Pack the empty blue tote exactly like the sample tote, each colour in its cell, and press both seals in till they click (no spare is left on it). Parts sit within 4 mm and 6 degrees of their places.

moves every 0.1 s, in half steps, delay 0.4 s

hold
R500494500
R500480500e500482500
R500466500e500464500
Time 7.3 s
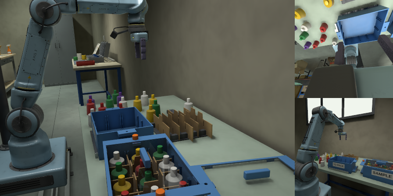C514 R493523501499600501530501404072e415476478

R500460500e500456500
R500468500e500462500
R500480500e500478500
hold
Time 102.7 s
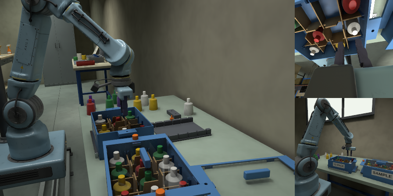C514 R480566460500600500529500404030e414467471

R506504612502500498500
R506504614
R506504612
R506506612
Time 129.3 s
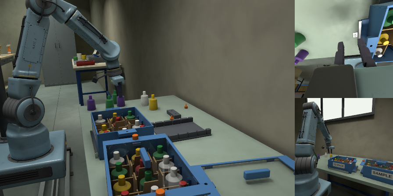C514 R466568531510599503534500406030e405468495

R462508603498502506500
R462508601498502506500
R462508595500502506500
R469506577500502504500
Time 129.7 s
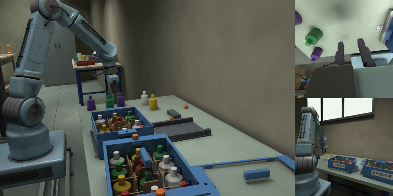C514 R457570554506600502532500405030e405472507

R481504552500502504500
R490502526
hold
hold
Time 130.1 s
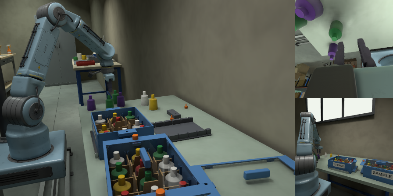C514 R449572573502600500531499405030e405478520

hold
R500516500e496506510
R500534500
R500546500
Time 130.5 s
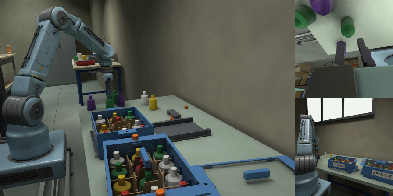C514 R445572582500600500529500404030e405480524

R502546496
R502534494
R502520492
R502508494
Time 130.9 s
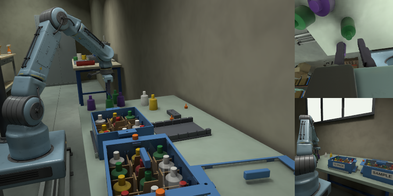C514 R445575583500600500530500405030e405482526

hold
hold
R500500500500500500470
hold
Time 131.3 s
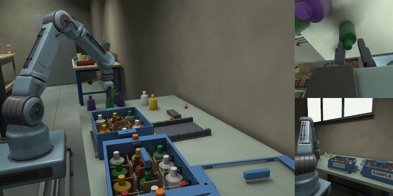C514 R445584581500600500529500404030e407484529

hold
hold
hold
hold
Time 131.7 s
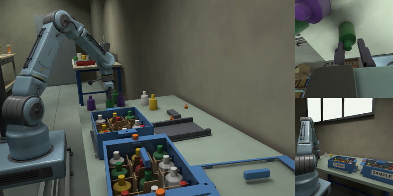C514 R446584581500600500530500404027e407484529

hold
hold
R500478494
R502458484
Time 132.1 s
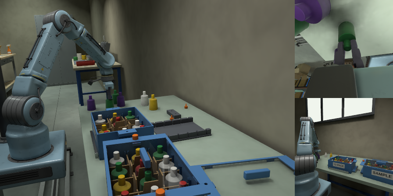C514 R446584581500600500529500404015e407484529

R503444456
R507444430
R509448410
R508458402498500500500
R508466398
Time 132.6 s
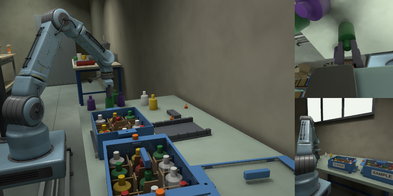C514 R446579580500600500530500404015e406481526

R510470398
R510472396
R508474396
R508476394
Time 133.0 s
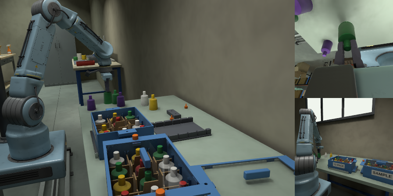C514 R447568562500600501530500404015e403472510

R510476394
R510478396
R510480396
R508480396
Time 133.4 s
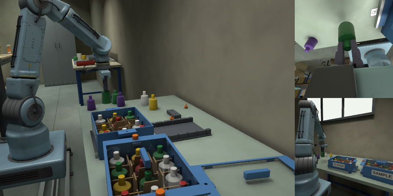C514 R449563542500600500530500405015e399466493

R510482396
R510484392
R510488394
R508494394
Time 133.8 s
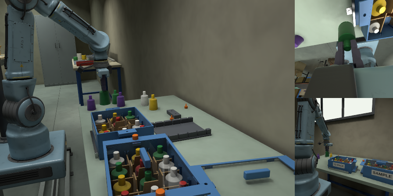C514 R452557516500600500530500404015e394463478

R508502404
R507514428
R505522458
R504516482
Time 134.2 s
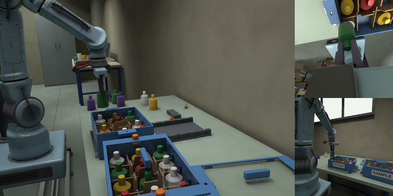C514 R454554493500600501530500404015e387463467

hold
hold
hold
R498514500
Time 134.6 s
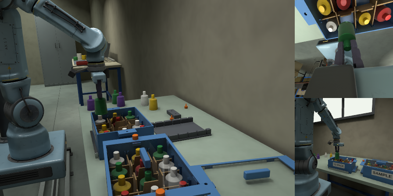C514 R455557477500600500530500404015e386463465

R496530500
R498546502
R498558500
R498568500
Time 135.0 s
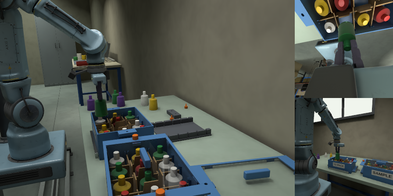C514 R455557477500600500530500404015e387463465

R500572500
R500560500
R500544500e541510539
R500528500500500500500
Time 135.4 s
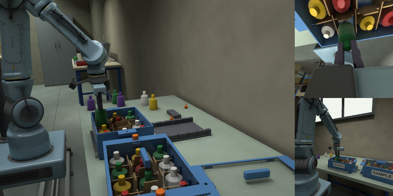C514 R455569477500600500530500404015e393463470

R500520500500500500510
R500510498500500500508
hold
R500500502
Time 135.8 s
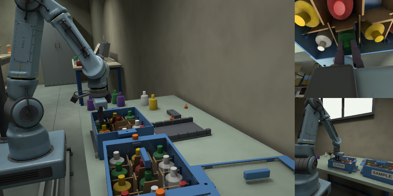C514 R455581477500600500529500404015e404465480

hold
hold
hold
R498482502
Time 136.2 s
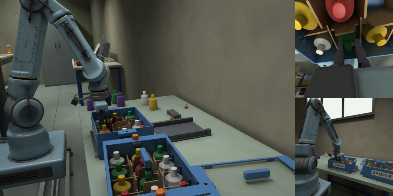C514 R455583477500600500530500404023e407466482

R500460506
R508436508
R524426510
R550456515
R570494523500500500503
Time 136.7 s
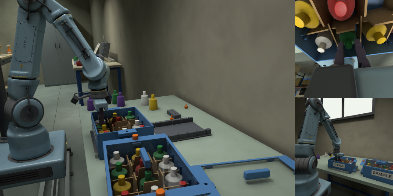C514 R455580477500600500530500405023e405465481

R564516523
R542514515
R522508508500500500500
hold
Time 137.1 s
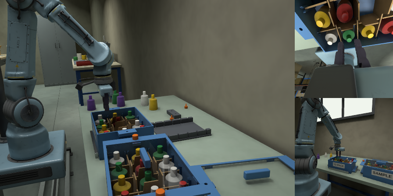C514 R460568479501600500530500404023e399464477

hold
hold
R520500490
R544500475
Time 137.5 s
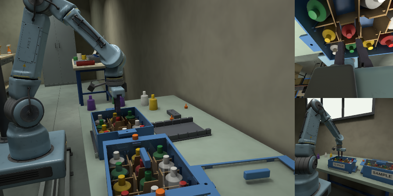C514 R470571483500600500530500404026e409466485

R567502461
R579502455
R569502461
R548500473
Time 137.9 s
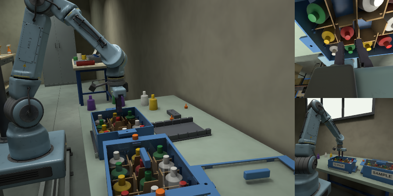C514 R473571481500600500530500405026e410467486

R524498488
R508500496
hold
hold
